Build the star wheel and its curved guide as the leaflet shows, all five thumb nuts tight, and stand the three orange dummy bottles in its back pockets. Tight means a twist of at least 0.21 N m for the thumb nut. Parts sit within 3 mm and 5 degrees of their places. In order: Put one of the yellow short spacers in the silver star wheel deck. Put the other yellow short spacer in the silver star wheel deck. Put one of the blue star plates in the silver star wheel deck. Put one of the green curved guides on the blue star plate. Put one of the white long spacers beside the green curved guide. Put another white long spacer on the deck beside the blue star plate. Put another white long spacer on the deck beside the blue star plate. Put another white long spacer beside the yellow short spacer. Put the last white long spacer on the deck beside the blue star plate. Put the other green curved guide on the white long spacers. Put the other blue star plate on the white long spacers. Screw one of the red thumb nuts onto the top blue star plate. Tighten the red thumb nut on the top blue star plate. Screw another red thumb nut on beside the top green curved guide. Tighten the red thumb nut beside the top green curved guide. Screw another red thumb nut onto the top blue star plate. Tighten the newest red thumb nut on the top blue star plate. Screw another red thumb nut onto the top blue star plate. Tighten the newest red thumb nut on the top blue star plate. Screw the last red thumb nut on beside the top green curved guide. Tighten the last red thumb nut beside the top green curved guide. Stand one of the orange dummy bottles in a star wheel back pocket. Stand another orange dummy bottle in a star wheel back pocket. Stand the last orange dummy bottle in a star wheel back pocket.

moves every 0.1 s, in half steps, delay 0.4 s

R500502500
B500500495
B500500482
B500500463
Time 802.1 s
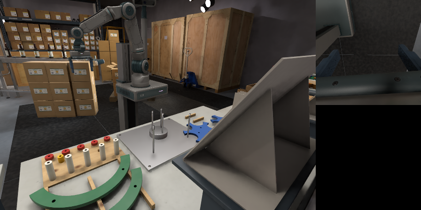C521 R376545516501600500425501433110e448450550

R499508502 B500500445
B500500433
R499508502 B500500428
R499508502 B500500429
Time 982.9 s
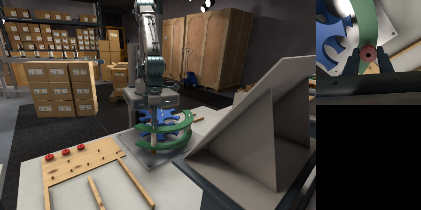C521 R495578401500600501507501400031e482464467

R500518500
R499518502
R499518502
R500516500
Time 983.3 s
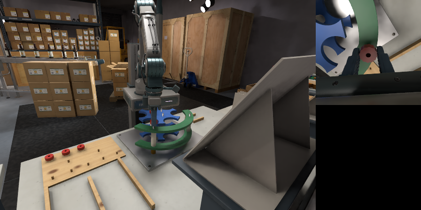C521 R495580401500600501507501400031e482464466

hold
R500508500
hold
hold
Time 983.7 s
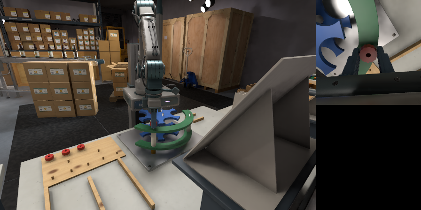C521 R495582401501600500507500400031e482465465

R500510500
R500512500502508501500
R500512500502550501500
R500508500502596501500
R500508500500622500500
R500508500500628500500
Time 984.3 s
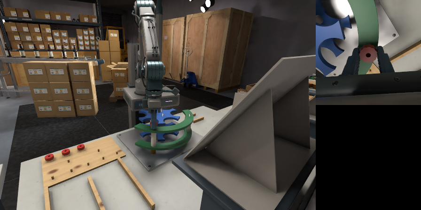C521 R495582401501600500507500400031e482465465

R500508500500628500500
R500508500500628500500
R500508500500628500500
R500508500500628500500
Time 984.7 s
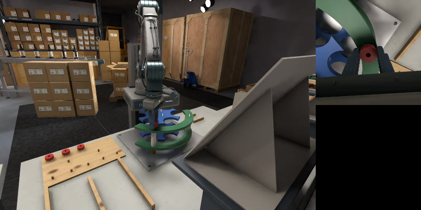C521 R495583401500600501454501411031e487465465

R500508500500628500500
R500508500502628501500
R500508500502628501500e549512503
R500508500500628500500e550514504
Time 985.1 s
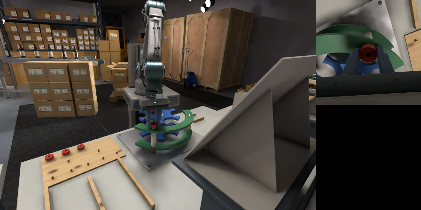C521 R495583401500600501402501480031e495466466

R500508500499628502500
R499508502501628503500
R499508502502628501500
R499508502502628501500
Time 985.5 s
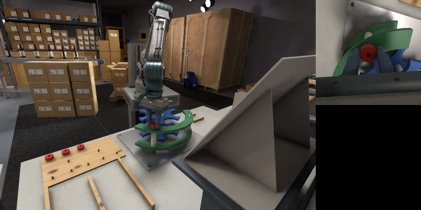C521 R496583401501600501423500564031e503468467

R499508502502628501500
R499508502502628501500
R498508504502628501500
R498508504502620501500
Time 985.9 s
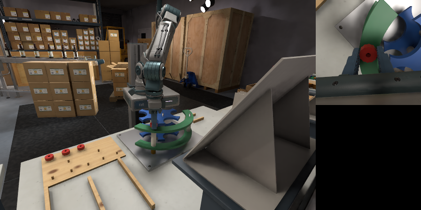C521 R496583401501600501502499600031e512471467

R498508504502578501500
R500508504502532501500
hold
hold
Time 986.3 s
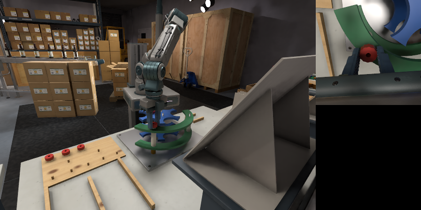C521 R495583400501600501580499561031e521475468

R500502500500500500500
hold
hold
hold
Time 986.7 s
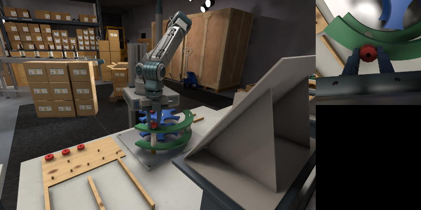C521 R495583400501600500596499529031e525478468

R501504503502496501515
R500508504502486501512
R500512504502448501500
R500512500500408500500
R498508499500384500500
R498508499501380498500
